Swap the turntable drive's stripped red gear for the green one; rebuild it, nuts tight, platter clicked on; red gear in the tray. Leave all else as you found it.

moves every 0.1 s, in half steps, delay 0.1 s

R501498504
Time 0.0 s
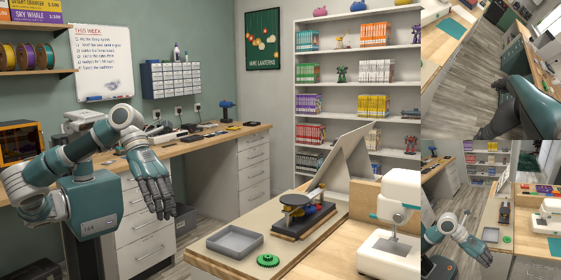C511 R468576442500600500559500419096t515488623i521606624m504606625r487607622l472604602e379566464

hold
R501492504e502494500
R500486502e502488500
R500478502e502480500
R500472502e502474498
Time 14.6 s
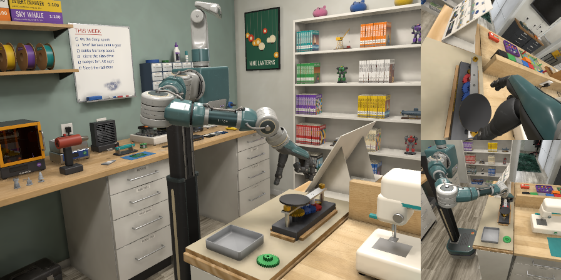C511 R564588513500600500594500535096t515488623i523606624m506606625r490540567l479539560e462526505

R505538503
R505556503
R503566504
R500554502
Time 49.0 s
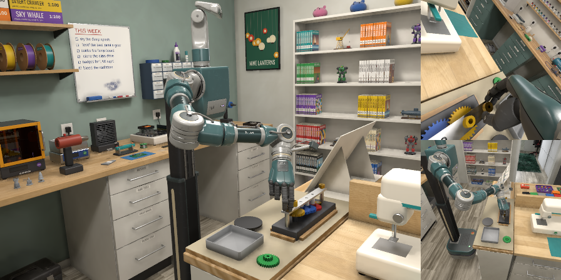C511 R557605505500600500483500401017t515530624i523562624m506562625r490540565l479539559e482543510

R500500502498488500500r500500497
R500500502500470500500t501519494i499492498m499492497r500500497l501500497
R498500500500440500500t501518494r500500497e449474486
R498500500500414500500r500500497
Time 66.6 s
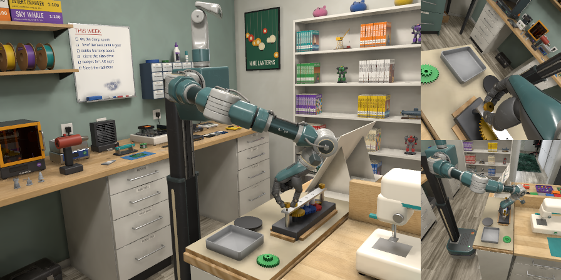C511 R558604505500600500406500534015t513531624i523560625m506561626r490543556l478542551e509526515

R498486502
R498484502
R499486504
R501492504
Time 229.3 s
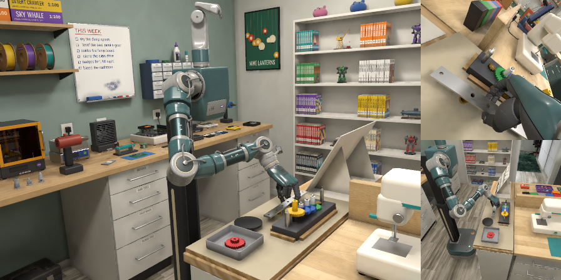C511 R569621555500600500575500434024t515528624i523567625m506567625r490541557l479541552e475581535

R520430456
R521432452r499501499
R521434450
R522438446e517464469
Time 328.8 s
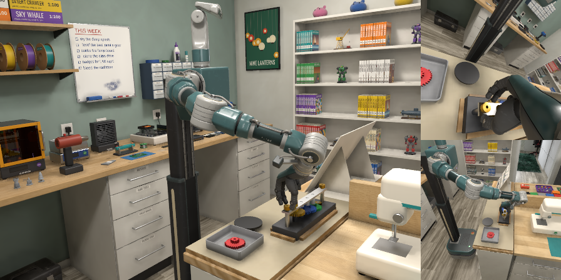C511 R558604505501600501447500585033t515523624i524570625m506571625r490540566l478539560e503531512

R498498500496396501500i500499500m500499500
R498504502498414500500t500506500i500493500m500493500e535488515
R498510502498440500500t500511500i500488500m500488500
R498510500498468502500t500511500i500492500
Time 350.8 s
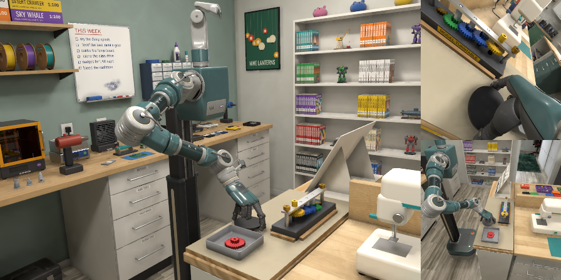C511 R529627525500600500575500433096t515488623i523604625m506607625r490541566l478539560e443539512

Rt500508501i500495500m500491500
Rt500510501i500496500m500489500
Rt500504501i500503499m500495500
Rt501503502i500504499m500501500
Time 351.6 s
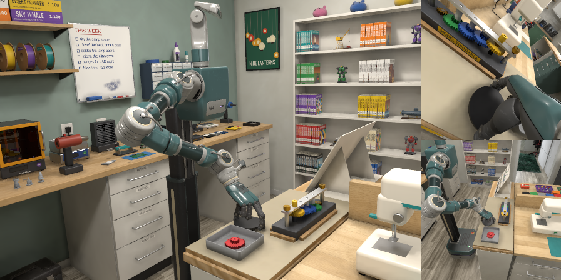C511 R529627525500600500575500433092t515494625i524601626m506600625r490541563l479539557e443539512

Rt499517502i500493502m500487500r500500497l501500497
hold
Rr500500497
Rr500501497l500500498
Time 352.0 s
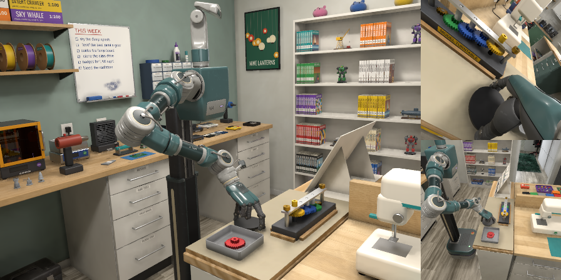C511 R529627525500600500575500433091t514494625i524601626m506600625r490540560l479539555e443539512

hold
hold
R498500502r500501498l500501498
hold
hold
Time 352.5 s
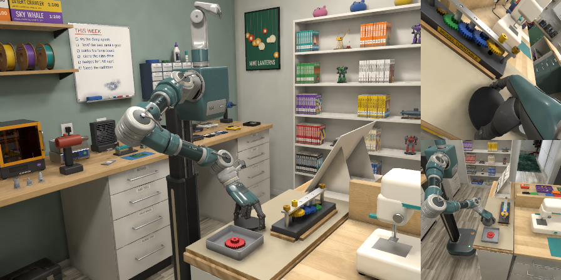C511 R529627525500600500575500433091t514494625i524601626m506599625r490542557l479540552e443539512

R499488504t500516503i499492502r499501499l500501499
R502472502
R518450497
R533434493t501518503i499495501m500489500l500501500
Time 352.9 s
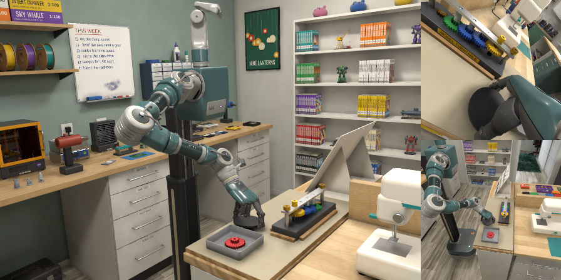C511 R529624524500600500575500433092t514492624i524599626m506598625r490543556l478541551e442537512

R549424490
R557422487
R559422487e532480485
R560426484
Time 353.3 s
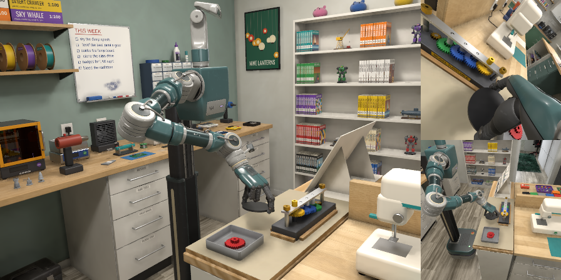C511 R540608521500600500575500433092t515492624i524599626m506598625r490543556l478542551e448534509

R570446481
R580468481
R582488479
R576498480
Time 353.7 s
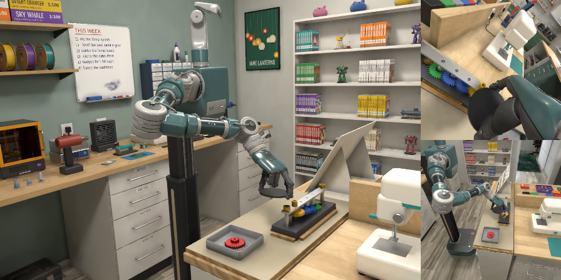C511 R555598517500600500575500433092t515492624i524599626m506598625r490543556l478542551e461535507

R555506487
R532510495e528504500
R512508500
hold
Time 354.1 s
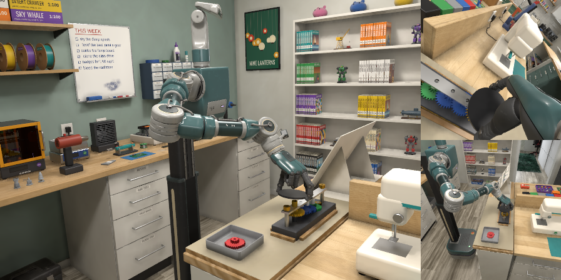C511 R566600514500600500575500433092t515492624i524599626m506598625r490543556l478542551e468536507

hold
R498498502
hold
hold
R500502502507500491500
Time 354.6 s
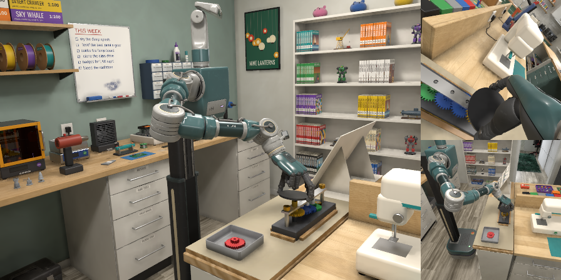C511 R566600514500600500575500433092t515492624i524599626m506598625r490543556l478542551e468536507

R500506502514500484500
R498508500510500488500
R498508502
R501508504
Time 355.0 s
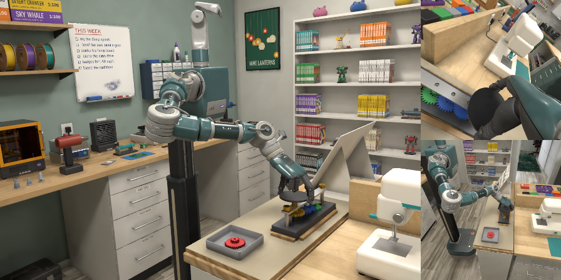C511 R566601514508600506575498433092t515492624i524599626m506598625r490543556l478542551e464537507

R501508504500500500500t500518503m500490501
hold
hold
hold
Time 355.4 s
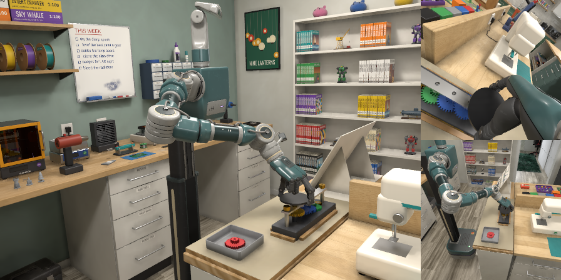C511 R566603514508600506575499433092t515492624i523599626m506598626r490543556l478542551e464538508

R499500504
R501502504
R501502504
R500502502t499513503i499497501m501492500
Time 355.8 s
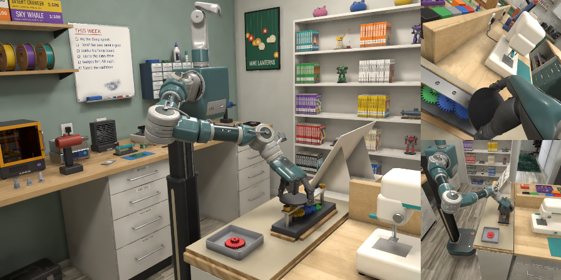C511 R566603514508600506575499433092t515492624i523599626m506598626r490543556l478542551e464538508

Rt500504501i500499500m500497500
Rt501500500i500501500m500501500
Rt501500500i500502499m500502500
Rt500499500m500503500
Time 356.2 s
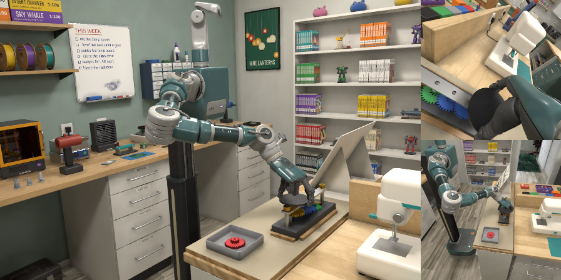C511 R566603514508600506575499433094t515490624i523599626m506599626r490543556l478542551e464538508

hold
hold
Ri500503499
Ri500504499
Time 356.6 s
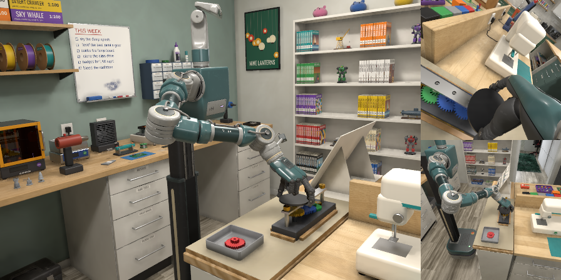C511 R566603514508600506575499433096t514488623i523598627m506601626r490543556l478542551e464538508

hold
Ri501504499
Ri500501500
Ri500498500
R499498504
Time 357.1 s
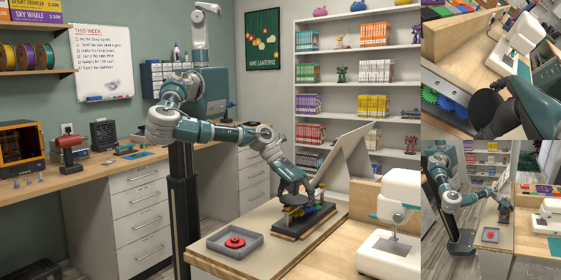C511 R566603514508600506575499433096t515489623i523602626m506601626r490543556l478542551e464538508

R497492505493500509500i500499500
R493484505486500516500i500501500m500503500r500499502l500499501
R497480507490500512500i500502500l501498502
R499480504m500503500l501498502
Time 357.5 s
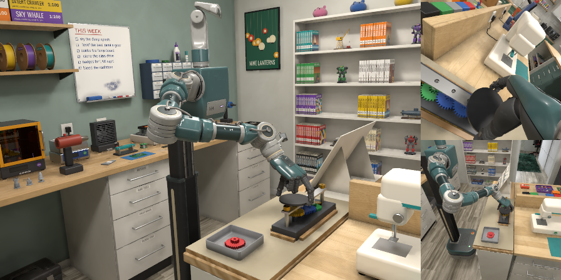C511 R565601514501600501575500434096t514489623i523601626m506602626r490542557l478541552e467537507

Ri500502500r500500502l501498502
Rt501500500i500502499m500501499l500499505
Rm500501499r501497504
Rt500509501i500497499m500496499r500498507l501500505
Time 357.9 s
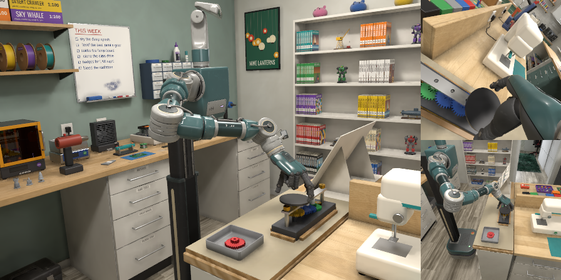C511 R565600514500600500575500433096t515489623i523601626m506604626r490542560l478539556e467537507

Rt500514501i500493499m500491500r500499506l501500503
Rt500514500i500492499m500488500
Rt500511500i501490500m500488500
Rt500505500i501494500m500489500
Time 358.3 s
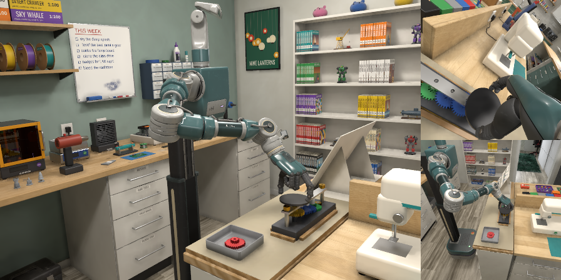C511 R565600514500600500575500433076t515503624i523593625m506594625r490540566l479539560e467537507

Rt500504500i500494500m500495500
Rt500503500i499500500m501500500
Rt500509500i500497500m500498500r500500499l500500499
R500500502t500501500i500499500m500498500r500501500l500501500
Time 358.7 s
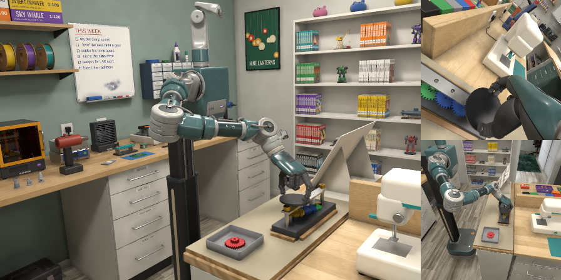C511 R565600514500600500575500433064t515508624i523587625m507588625r490540566l479539560e467537507

R500506502t500498500
R499510504r500500501l500500501
R499512504
R499516504
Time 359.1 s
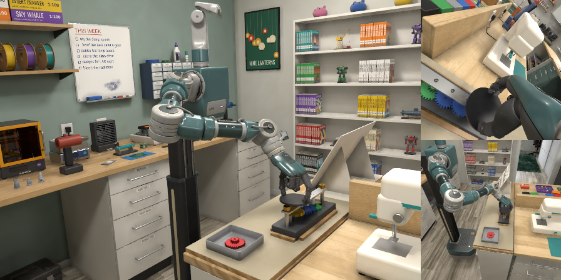C511 R565600514501600500575500433061t515509624i524586625m506585625r490540566l478539560e467537507

R499520504
R496526503m500501501
R496532503
R496538503m500502501
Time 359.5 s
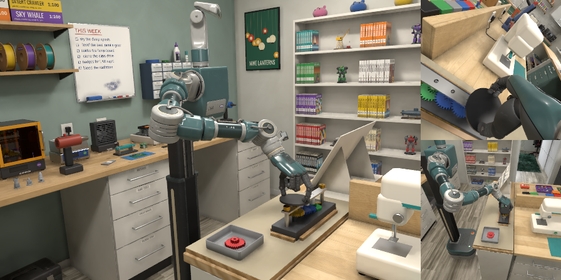C511 R565601514502600500575499433062t515508624i523584625m506584624r490540567l478539560e467538507

R497542505
R495546505t501501501m501504502
Ri501503501
R504502497500500500500t501503501i501502501m501503502
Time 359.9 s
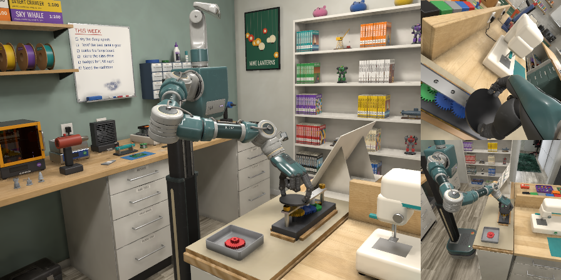C511 R566601514502600500575498433062t514507624i523584625m506583624r490540567l478539560e468538507

Rt502503501
hold
Rt501503500i500499499
R499506506
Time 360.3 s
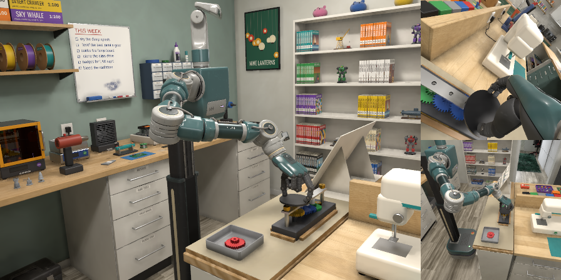C511 R566601513502600500575498433063t515507625i524586626m506584626r490540567l478539560e468538507

R499502506
Rt501503500m500501500
R501500504t501503500
R497500505500500502500
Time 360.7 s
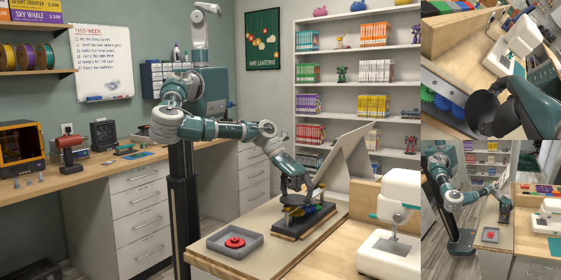C511 R566601513502600500575498433062t515508625i524585625m506585626r490540567l478539560e467538507

R491500507501500504500
R491498507501500504500m500499500
R495494507t500499500i500501501m500499500
R499492504t500492500i500507501m500505500
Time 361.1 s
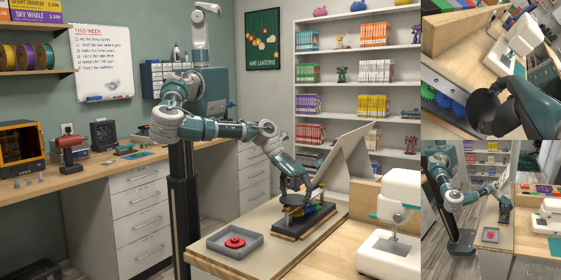C511 R565601514500600500575500433060t516511625i524585625m506586626r490540567l478539560e467538507

Rt500486500i500512500m500512500
Rt500482499i500515499m500516499
Rt500484498m500515499
Ri500509499m500509500
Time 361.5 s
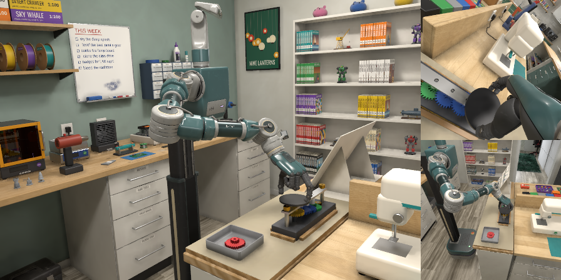C511 R565600514500600500575500433089t515495624i524599625m506600625r490540567l478539560e467537507

hold
hold
hold
hold
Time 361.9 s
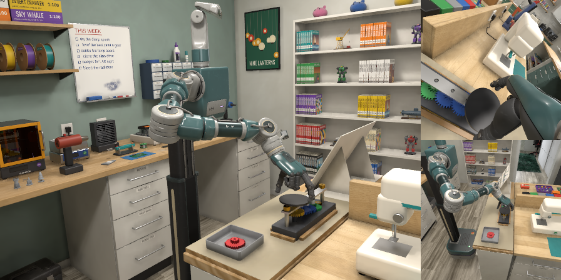C511 R565600514500600500575500433096t515488623i524606624m507606626r490540567l478539560e467537507

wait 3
R499504504
R499512504
R498518502
R500516502t500504501i500499500m500499499
R500514502t500510502i500493501m500493500
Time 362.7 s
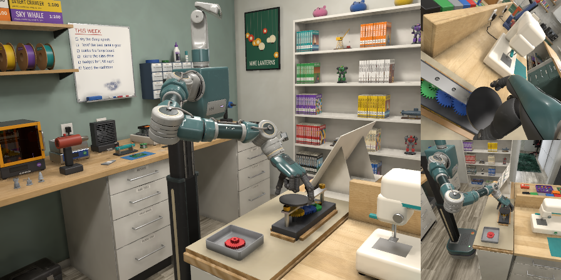C511 R565602514500600500575500433096t515488623i524606624m507606626r490540567l478539560e467539508

R500510502i500494501m500489500
R499508504t500505501i500501500m500499500r500500499l501500499
R497506505t500510502i499498501m500500501r500500498l501500498
Rt500518503i499495502m500497501r500500497l501500497
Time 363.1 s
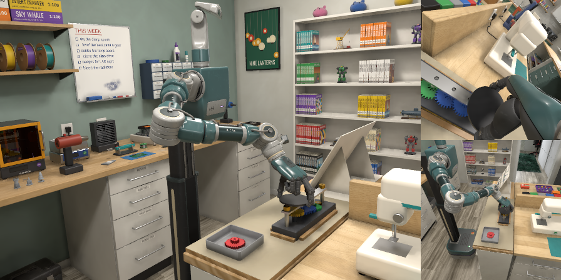C511 R565604514500600500575500433094t515494624i524602625m506601625r490540566l479539560e468539508

Rt500518502i499491502m500492501r500500497
Ri499489503r500500497l501500497
R498500502r500500497
R496496503r500500497l501500498
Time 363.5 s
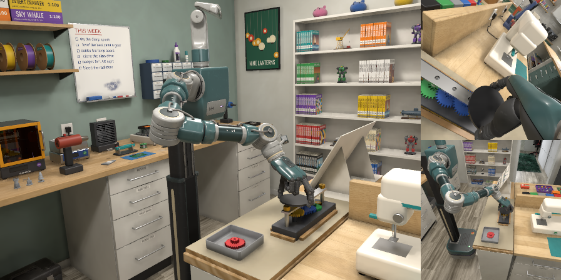C511 R565604514500600500575500433091t515496625i524602626m506601626r490540562l479539556e468539508

R497490505t501518502r500500497l500500498
R499486504
R499484504r500501497l500500498
R499486504
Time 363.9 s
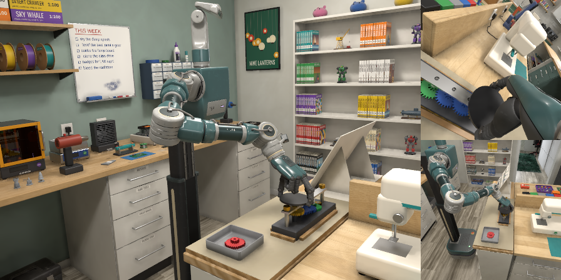C511 R565602514500600500575500433091t515496625i524602626m506601626r490540559l479539554e467539508

R499490504
Rr499501499l500501499
R498496502
hold
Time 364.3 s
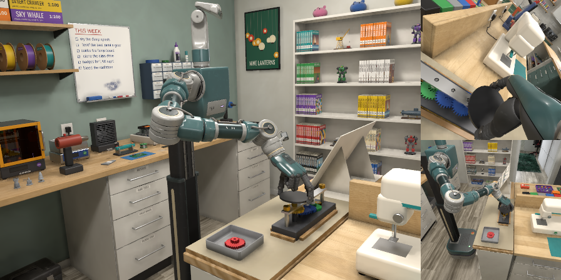C511 R565601514500600500575500433091t516496625i524602626m506601626r490541557l479540552e467538508

Rt499517501r500501499l500501499
R499500504
R499506504
R498512502i500490502r500502499l500501499
R498516502t500515502i500491502r500501499
R499512504t500507501i500496501m500497500
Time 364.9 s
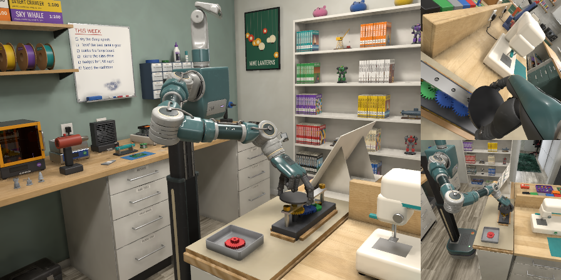C511 R565603514500600500575500433091t515496624i524602625m507601626r490543556l478542551e467539508

Rt501500500i499501500m500501500r500499501l500499501
R497500505t500499500i499502500r500499501
Rt500499500m500502500
Rt500498500m500502500
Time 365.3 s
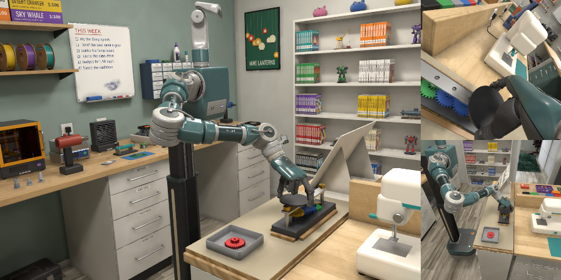C511 R565604514500600500575500433094t515494624i524604625m507603626r490542557l478541551e467540508

Rt500497500
hold
hold
hold
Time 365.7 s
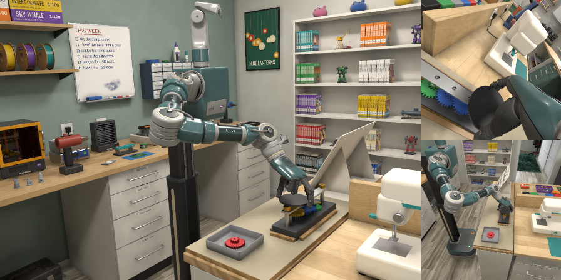C511 R565604514500600500575500433096t515491624i524604625m507605626r490542557l478541552e467540508

hold
hold
Ri500501500
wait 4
Ri500499500
hold
hold
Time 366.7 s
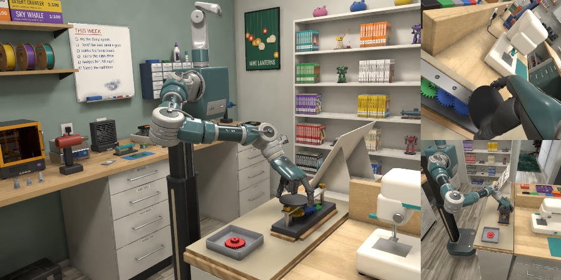C511 R565604514500600500575500433096t515491624i524604625m507605626r490542557l478541552e467540508

hold
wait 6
R500486502e499486496
R499472504
R497454507t500498499i500501500r500499502l501500501
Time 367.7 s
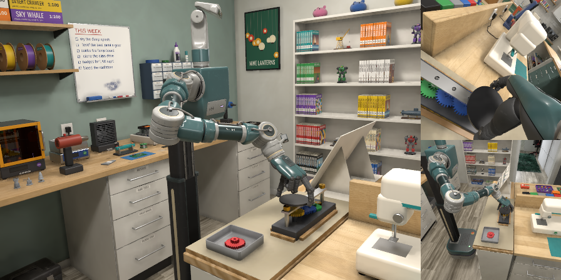C511 R565601514500600500575500433096t515491624i524604625m507605626r490542557l478541552e467537507

R493442509t500497499m500501500r500498503l501499504
R484428517i500501500r500499506l501499503
R475422524r500499504l501499506
R475436524
